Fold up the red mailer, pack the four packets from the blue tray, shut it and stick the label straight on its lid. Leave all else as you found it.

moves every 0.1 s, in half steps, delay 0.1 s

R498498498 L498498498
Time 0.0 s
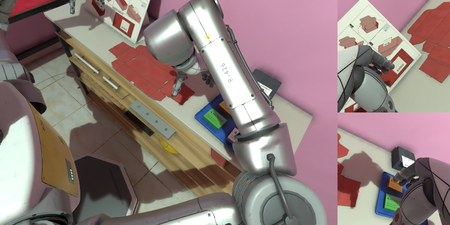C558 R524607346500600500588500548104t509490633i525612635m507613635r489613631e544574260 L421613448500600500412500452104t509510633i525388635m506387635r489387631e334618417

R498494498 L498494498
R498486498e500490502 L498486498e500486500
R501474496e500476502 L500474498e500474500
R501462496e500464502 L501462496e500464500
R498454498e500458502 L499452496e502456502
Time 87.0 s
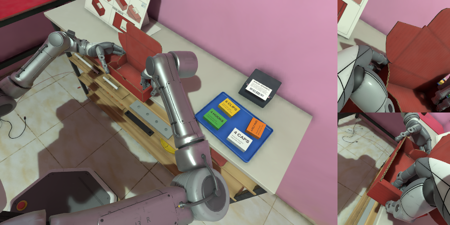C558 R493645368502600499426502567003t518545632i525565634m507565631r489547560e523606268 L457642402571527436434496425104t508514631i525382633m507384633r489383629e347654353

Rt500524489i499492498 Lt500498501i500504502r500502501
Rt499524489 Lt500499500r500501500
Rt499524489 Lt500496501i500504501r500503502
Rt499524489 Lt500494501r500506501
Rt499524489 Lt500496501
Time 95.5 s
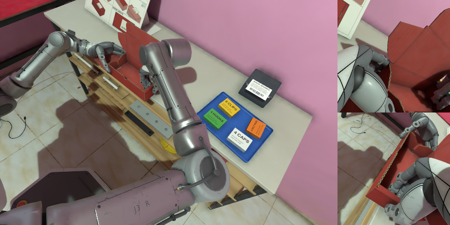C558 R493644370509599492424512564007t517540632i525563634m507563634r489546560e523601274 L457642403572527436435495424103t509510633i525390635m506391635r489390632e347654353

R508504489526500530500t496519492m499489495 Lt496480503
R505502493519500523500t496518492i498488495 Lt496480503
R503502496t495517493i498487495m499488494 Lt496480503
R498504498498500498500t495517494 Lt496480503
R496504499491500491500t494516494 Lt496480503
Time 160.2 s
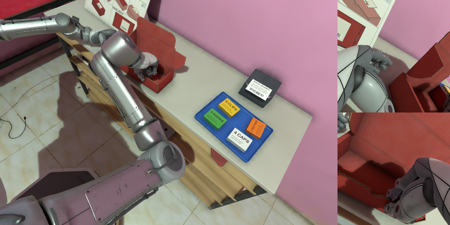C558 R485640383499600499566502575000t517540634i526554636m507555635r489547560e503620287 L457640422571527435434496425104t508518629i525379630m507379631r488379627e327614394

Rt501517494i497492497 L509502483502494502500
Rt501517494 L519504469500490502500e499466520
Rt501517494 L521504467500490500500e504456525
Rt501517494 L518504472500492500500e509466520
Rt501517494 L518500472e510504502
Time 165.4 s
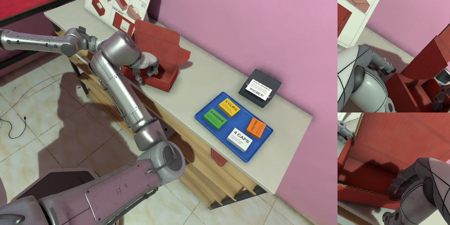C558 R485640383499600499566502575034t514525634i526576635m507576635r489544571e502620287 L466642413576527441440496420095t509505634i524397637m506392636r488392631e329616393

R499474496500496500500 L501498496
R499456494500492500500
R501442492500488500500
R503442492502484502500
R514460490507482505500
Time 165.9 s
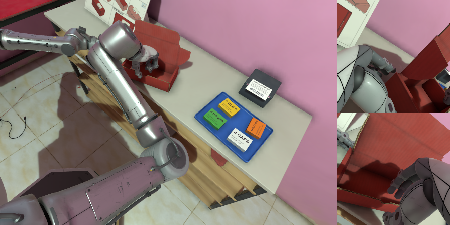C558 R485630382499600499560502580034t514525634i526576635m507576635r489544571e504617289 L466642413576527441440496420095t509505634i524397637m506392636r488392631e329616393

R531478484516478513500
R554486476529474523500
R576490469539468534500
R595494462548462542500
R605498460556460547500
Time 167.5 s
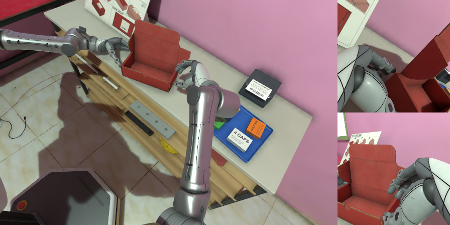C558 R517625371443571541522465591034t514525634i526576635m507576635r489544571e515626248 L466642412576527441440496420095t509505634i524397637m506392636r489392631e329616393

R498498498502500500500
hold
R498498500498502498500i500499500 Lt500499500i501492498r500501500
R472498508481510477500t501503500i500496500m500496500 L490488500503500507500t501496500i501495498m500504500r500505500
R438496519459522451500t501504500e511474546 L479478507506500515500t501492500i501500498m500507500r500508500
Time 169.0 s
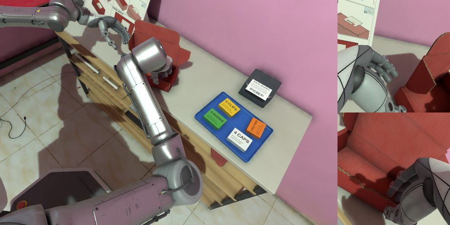C558 R499639379500600498537502593013t517538632i525568635m507568634r489544569e512618275 L458628418559563450444488418055t513484634i525412636m506414636r489414631e327601400

R498500498t498491503 Lt500501500
Rt498489503i501504501
hold
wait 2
R501496496
hold
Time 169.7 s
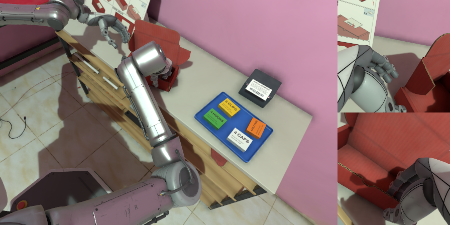C558 R499640379500600499537501593021t515532634i526570636m507569635r489544571e512619275 L458627419559564450444487418053t513484634i525414636m506415636r489414631e327600401

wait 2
Rt501504500i500497500m500497500
Rt501506500i500495500m500495500
Rt501506500i500495500m500495500
Rt501505500i500494500m500495500
Rt501505500i500494500m500495500
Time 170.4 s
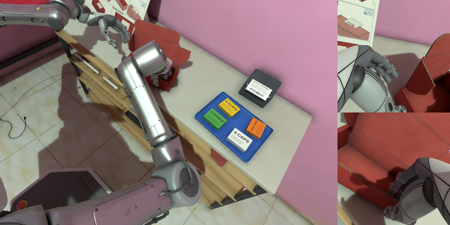C558 R499640378500600499537501593012t516536635i526565636m507565636r489544571e512619275 L458627419559564450444487418053t513484634i525414636m506415636r489414631e327600401

Rt501505500i500494500m500495500
Rt501505500i500494500m500494500
Rt501505500i500494500m500494500
Rt500502499i499498499m500499499
Rt501509496i498496497m500497497r500500499
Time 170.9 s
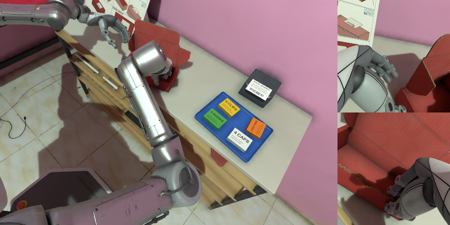C558 R499640379500600499537501593000t517542635i526558636m507558636r489544571e512619275 L458627419559564450444487418053t513484634i525414636m506415636r489414631e327600401

Rt502516494i498494497m499495496r500500497
Rt502518493i498492496m499493496
Rt501516494r500500497
Rt501515494r500500497
Rt501515494i498491497r500500497
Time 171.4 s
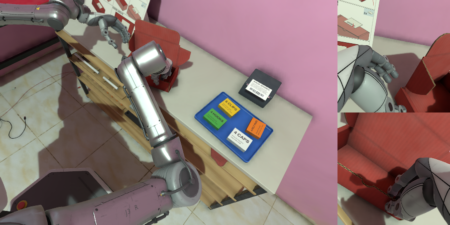C558 R499640378500600499537501593000t517544634i526558635m506558635r489544568e512619275 L458627419559564450444487418053t513484634i525414636m506415636r489414631e327600401

Rt501515494r500500497
R498498498500502500500t501515494r500501497
R494498497500506500500t501515494r500501497
R488498496500512500500t501515494r500501497
R483498495500520500500t501516494
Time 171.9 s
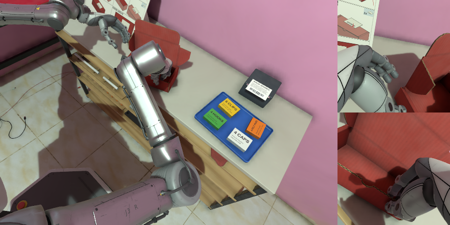C558 R499640378500600499539501592000t517544634i526558635m506558635r489545563e511620275 L458627419559564450444487418053t513484634i525414636m506415636r489414631e327600401

R479498495500526500500t501516494i498492497r500501498
R472498496500530500500t501516494
R470498495500532500500t500516494r500502499
R468500495498536500500t500516494
R473500494498532500500t500516494e471506530
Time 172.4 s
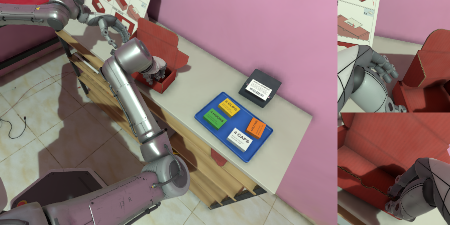C558 R493640378499600499558501582000t517543634i526557635m506558635r489546560e505623280 L458627419559564450444487418053t513484634i525414636m506415636r489414631e327600401

R484498496t500516494
R496498497500504500500t500516494
Rt500516494
Rt500516494
Rt500509497i499495498m500496498 L507500493
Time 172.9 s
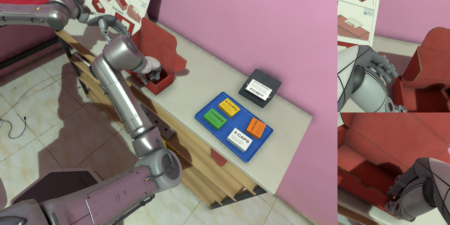C558 R489640377499600499571502570000t517543634i526557635m506558635r489547560e501624284 L458627419559564450444487418053t513484634i525414636m506415636r489414631e328600401

Rt500502500i500499500m500499500 L523510481500504502500
Rt500499500i500501500m500501500 L534518475500506502500
L530522478500506500500
Rt500500499i500501499m500501499 L516522486
Rt500499500i500501500m500501500 L505520493
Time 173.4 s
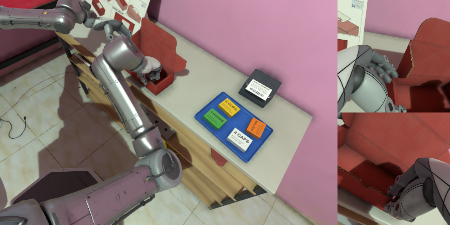C558 R489640378499600499571502570001t517541634i526559636m506560635r489547560e501624284 L464631415556564448442486420053t513484634i525414636m506415636r489414631e333603401

R498492498t499496500i500505500m500504500 L501518494
R499480496502500498500t499492500i500509500m500508500r500498504 L501516496
R499464494503498496500t498489500i500511500m500511500r500499505 L501512496
R497444491505494497500t498488500i500512500m500512500r500499506 L501512496500500502500
R499440492507492497500i500509500r500499506 L501512496
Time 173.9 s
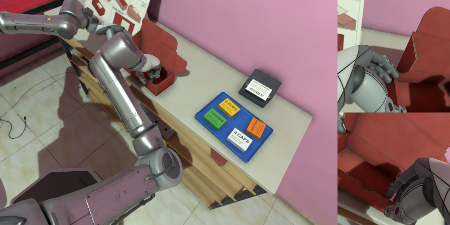C558 R488636377500600500571500571016t516534634i526567635m506567635r489546563e502623285 L465635414557564448441488420053t513484634i526415635m506415636r489414631e334606400

R507456491510488498500r500499505 Li498499500
R522474489517482505500r500498504 Li497499500
R542486480528476516500r500499503
R563492473538468528500
R580494466549460536500e537534348 Lt500499501i496498501
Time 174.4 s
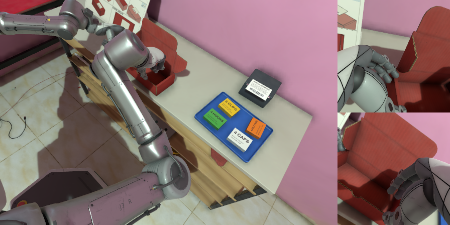C558 R492626375496599514560491580033t515526634i526576635m506575635r489544570e507623276 L465635414557564448441488420053t513484634i526415635m506415636r489414631e334606400

R591498463554456541500e530524345
R590500465554458543500
R585502471550464540500e512500407 Li496498500
R558498481535480526500e503500452
R526498492515494510500e498502486 Li496497500
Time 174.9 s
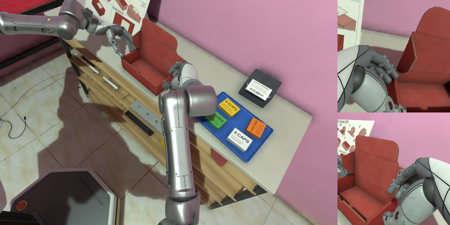C558 R512625368453576544534469589033t514526634i526576635m506575635r489544571e515627242 L465635414557564449441488420053t513484635i525415636m506415636r489414631e334606400

hold
Lt500500499
Lm501500500
hold
hold
R500500502 Lt500499500
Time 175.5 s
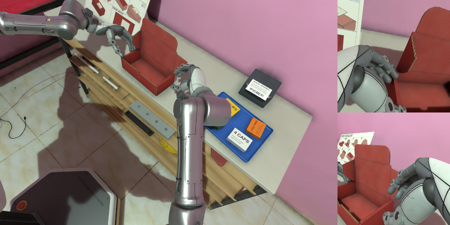C558 R515624367448571548533465588033t514526634i526576635m506575635r489544571e514628240 L465635414557564449441489420053t513484634i525415635m506415636r489414631e334606400

Li497496500m501499499
hold
hold
R498500500 Li496496500
R510502502500506514500
R531504509499520544500
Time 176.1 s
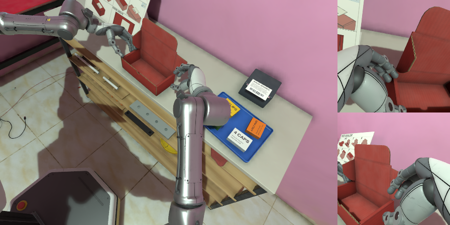C558 R515624368448570548534465588033t514526634i526576635m506575635r489544571e514628240 L465635414557564449441489420054t513484634i525415635m507414634r489414631e334606400

R546508515500532567500 Lm500500501
R553510522499536575500
R556508533498530564500
R554506545499520544500 Li497496501m500501501
R552502555501512522500
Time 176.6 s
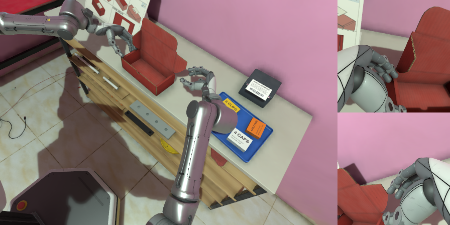C558 R528625374431535563566495575033t514526634i526576635m506575635r489544571e508634245 L465635414557564449441489420054t513484634i525415635m506414635r489414631e334606400

R547500564499506508500
R529498563
R502498553
R477498531500502498500
R465500501 Lt500499501i497494501
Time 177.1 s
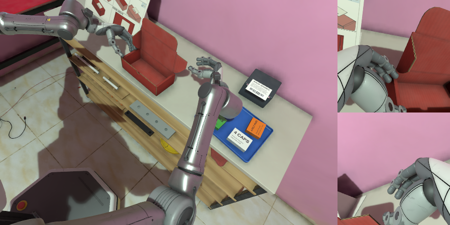C558 R534625389431531565569501572033t514526634i526576635m506575635r489544571e510628261 L465635414557564449441489420053t513485634i525415636m506414635r489414631e334606400

R459500476
R450502456 Li497494500
R446504453 Lt500500499
R453506466t500498500 Lt500500499
R460504486
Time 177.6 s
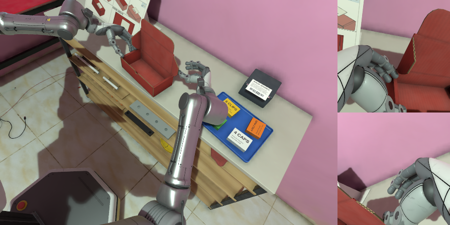C558 R522626381432531566570500572032t515527634i526576635m506575635r489544571e504636253 L465635414557564449441489420053t513484634i525415636m506414635r489414631e334606400

R467502503
R472498514
R472492522 Li496494500
R476490523
R488494512t500498500 Lm501502501
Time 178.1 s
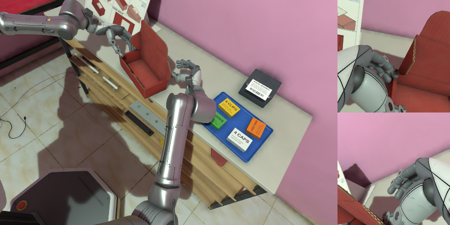C558 R514625384432531566569500572033t515526634i526576635m506575635r489544571e500640253 L465635414557564449441489420054t513484634i525415635m506413635r489414631e334606400

hold
Rt500498501
Lm501503500
R495498505t500502500i500497500m500498500
R491498519t501506500i500495500m500496500
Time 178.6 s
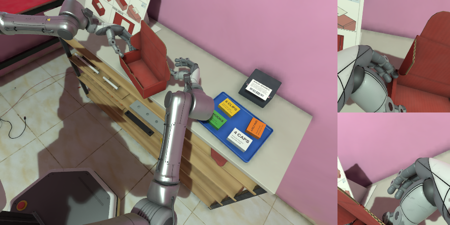C558 R513625385432531566569500572034t514525635i526576635m506575635r489544571e499640255 L465635414557564449441489420054t513484634i525415635m506413635r489414631e334606400

R488498526t501506500
R486500524t501505500i500495500m500496500
R487500518t501504500i500495500m500496500
R490502515t501504500i500495500m500496500 Lm501504500
R492504511t501504500i500495500m500496500 Li496493499
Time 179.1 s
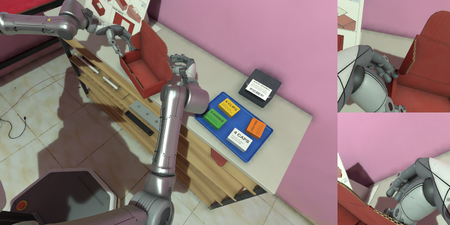C558 R510625391431531566569500572020t516533634i526568635m506569635r489544571e498640260 L465635414557564449441489420054t513484634i525415635m506413635r489414631e334606400

R495504505t501504500i500495500m500496500
R498502502t501504500i500495500m500496500
Rt501504500i500495500m500496500 Li495494500
Rt501504500i500495500m500496500 Li495494501
Rt501504500i500495500m500496500
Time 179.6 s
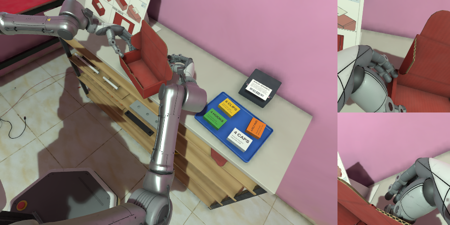C558 R509626392432531566569500572007t517539634i526561636m506563635r489544571e496640262 L465635414557564449441489420054t513484634i525414635m507414635r489414631e334606400

Rt501504500i500495500m500496500 Lm501505500
Rt501504500m501496500
Rt501504500m501496500 Li495495500
Rm500496500
Rt500504499i499496499m500499500r500500499
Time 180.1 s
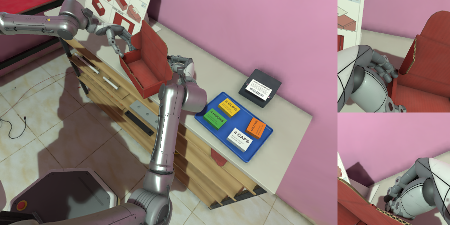C558 R509626392432531566569500572000t517544635i526556636m507557635r489544571e496640262 L465635414557564449441489420054t513484634i525414635m507414636r489414631e334606400

Rt501511496i498493498m499496498r500500497 Li495495501
Rt502519493i497490496m499493496
Rt501512495i498493497m499495497r500500497 Lm500505499
Rt500502499i499498498m500501500r500500497
R507500491t500499499i499499499m501503501 L490508497499504504500
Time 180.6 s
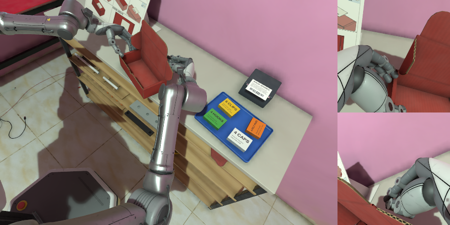C558 R509626392432531566569500572000t518547634i526555636m506554633r489544568e496640262 L465635414558564449441489420053t513484634i525414636m507414636r489414631e334606400

R522498477t499492501i501508501m501510502r500500501 L470492499503510505500i496495500
R531498466t497483500i501513501m500512500r500500504 L458480500512520502500m501503499
R534496465t497480501i501516501m500517501r500500505 L461470492525532498500t500498500i501497499m500499500
R529496470t498486500i499514500m500513500 L470470483535544495500t500493499i503501499
R526498478t499493500i499508499m500509501 L481476477544556493500t500501500i504497499m500496500
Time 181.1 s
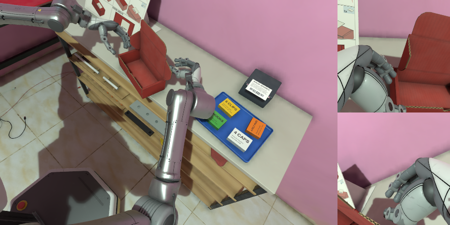C558 R515626386432531566570500572024t515530634i527570636m507570635r489544571e500639256 L457631414549571448427500431053t513483634i522409636m507418635r489414631e327598402

R521500483i499504499 L489482476550564489500i502502500m500497500
R516500486500502500500 L493484477552566490500i501505500
R514498488500504500500 L494484475552566490500
R514498490500504500500 L496484471552568490500
R512498490500506500500 L498488471554568490500
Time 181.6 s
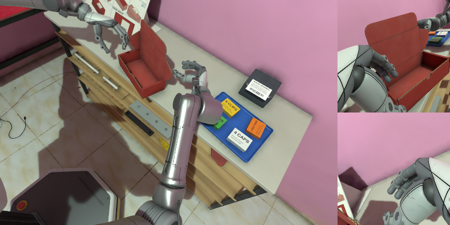C558 R521626383433531567571500571034t514526634i526576635m507576635r489544571e502638253 L453628408529588464404528490054t513484634i525414635m507414635r489414631e328586406

R514498488500510500500 L503490470554566490500
R516496488500514500500 L509492467552566490500
R518496491500520500500 L522494463552568490500
R518498491502522500500 L543500460550566489500
R513498492502520500500 L567504458548560491500
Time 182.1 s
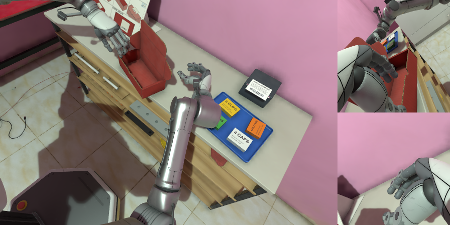C558 R525625381442531575579500561034t514526634i526576635m507576635r489544571e499641252 L456627401526596495424524560054t513484634i525414635m507414635r489414631e338587408

R509498495500516500500 L581506462540548492500e604500506
R505498497 L575510471527532496500
L561524483514516498500
L550546491506506499500
L538562500
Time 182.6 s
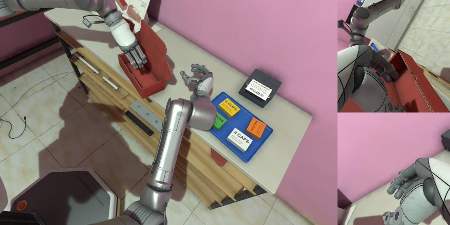C558 R528625380449531580585500553034t514526634i526576635m507576635r489544571e493645253 L474631395531595510448507585054t513484634i525414635m507414635r489414631e361589408

L528570502
L516564502
L508556501500500498500
L502540500
L500522500
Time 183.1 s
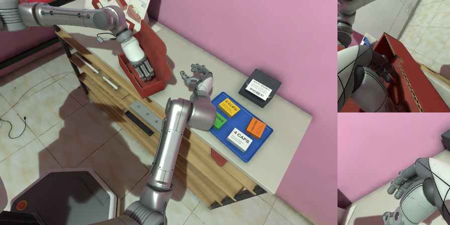C558 R527625380449531580584500554034t514526634i526576635m507576635r489544571e493645253 L482647395532594511449507586054t513484634i525414635m507414635r489414631e369598404

L500522502
L501522504t500500501
L505522507
L510522512
L516522517
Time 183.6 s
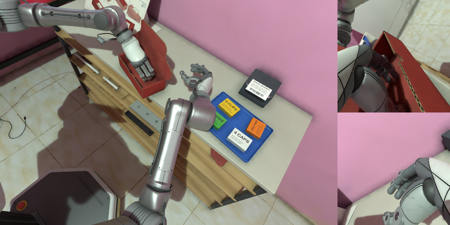C558 R527625380449531580584500554034t514526634i526576635m507576635r489544571e493645253 L482648396532594512449506586053t513483633i525414635m507414635r489414631e370598404

L521522521
L519522521
Lt499504502i500501501
hold
Lt499506501
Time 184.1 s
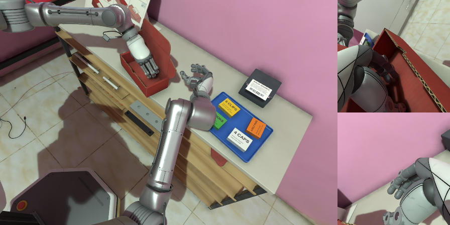C558 R527625380449531580584500554034t514526634i526576635m507576635r489544571e493645253 L486648400532594512449506586050t514480634i524414636m507414635r489414631e375597403

L497524504i501501500
Lt499508500
hold
R500500502 Lt498509501
R501502504 Li501500500
Lt498510501r499499501
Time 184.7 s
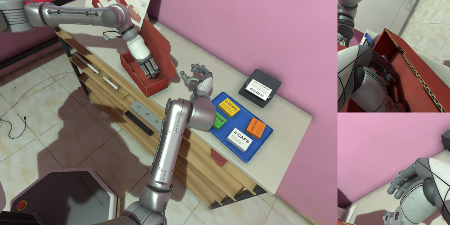C558 R527625380449531580584500554034t514526634i526576635m507576635r489544571e493645253 L486648399532594512449506586050t513481634i525415636m507414635r489414631e375597403

R500500502
Lt498511500
Lt498512500
R496502501500498500500
R491500503500494500500 Lt498512500
R488500500500494500500 Lt498513501i501499500r499498500
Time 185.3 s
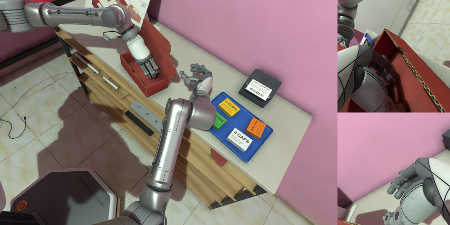C558 R527625380448531580584500555034t514526634i526576635m507576635r489544571e493645254 L486648399532594512449506586051t513482634i525415636m507414635r489415632e375598403

R484500498500494500500
R479500495 Lt498514501
R473500490 Lt498514500i500498500
R464502482 Lt498515500r499498500
R455502479
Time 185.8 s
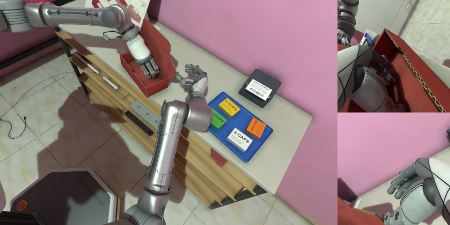C558 R522625379446531578582500557033t514526634i526576635m507576635r489544571e492646251 L486648399532594512449506586051t513482634i525415635m507414635r489414631e375597403

R452506483
R455506489 Lt497516500
R464504500t499497501
R470502514t499495501 Li501497500r499497500
R472496524 Lt497517500
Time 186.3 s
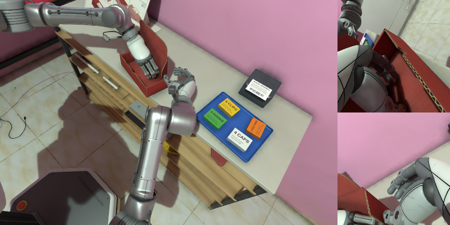C558 R510626375446531578582500557030t515529634i526576635m507576635r489544571e484651248 L486648399532594512450506586051t513482634i525415635m507414635r489414631e375597403

R475492533t499495501
R482494524t499495501 Li500498500
R492498511 Lt497518499
hold
Rt500499500
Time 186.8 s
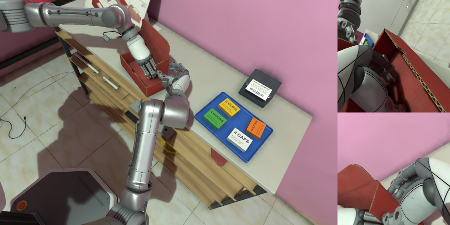C558 R506625380445531578582500557036t514523635i526576635m507576635r489544571e481651254 L486648399532594512450506586053t513483634i525414635m507414635r488413631e375597403

Rt501504500i500498500m500498500 Lr500499500
R498500514t501508499i500495500m500495500 Li500499501
R496500528i500495500m500495500 Lt497516500
R493500531t501507500i500499500m500495500 Lt498510500
R490500525t501506500i500502500m500495500 Lt500503500r500501500
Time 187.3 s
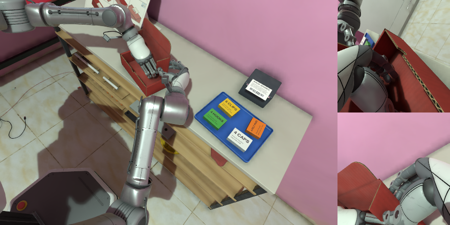C558 R505625383445531578582500558027t515528634i526572636m507571636r489544571e481651256 L487648400532594512449506586065t511496633i524414635m507414635r488412631e375598403

R489502519t500500499m500495500e500496514 Lt501497500
R492502515t500503499i500497499m500498499e507494507 Lt501493500
R494504511t500506498i499494499m500497498r500500498e512494502 Lt502490500i502500500
R495504507t501509498i499493499r500500497e512494498 Lt502489500
R497502504t500508498m500497498r500500497 Lt502489500
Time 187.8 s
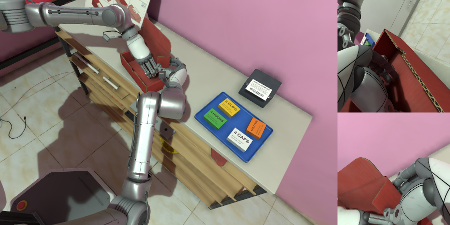C558 R503625388445531578582500558019t516534633i525570635m507568635r489544571e482650259 L486648400532594512449506586063t511493633i524413635m507414635r488413631e375598403

Rt500507498i500496499m500496498r500500497 Lt502489501
Rt499506499m500495499r500500497 Lt502489501i502501501r500501500
Rt499507498i500496499r500500497 L496522497t502488501i502502501
Rt499507498i499495499m500495499r500500497 Lt502488500
Rt499507498m500495498r500501497 Lt502487500
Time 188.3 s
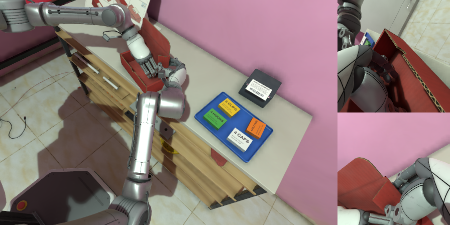C558 R503626388445531578582500557011t517539633i525566634m507565634r489544566e483649259 L486648400532594512449506586059t512489634i524413636m507414635r489413631e375597403

Rt499506498i499496499m499495498r500501497 Lt502487500i502503500
Rt498505499i500496499m499495498r500501497 Lt502486500
Rt498505499 Lt502485499i502504499
Rt498505499m500495499r500501498 Lt503484499i502505499
Rt498507498i499496499m500495498
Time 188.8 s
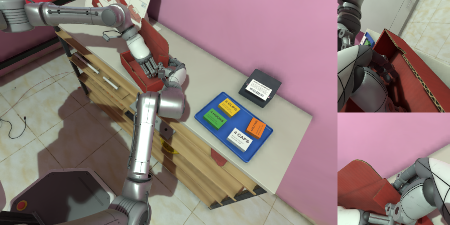C558 R503626388445531578582500557006t517541632i525564634m506563634r489545562e483649259 L486648401532594513449506586058t512488634i525413636m507414635r489413631e375597403

Rt497508497i499495499m500494498r500501499 Lt503483499r500501501
Rt497509496i499495498m500493497 Lt503482499i501505500
Rt497508497
Rt498505499i500497499m500496499 Lt503482498i500505500
Rt500501500i500500501m499500500 Li500505500r499501500
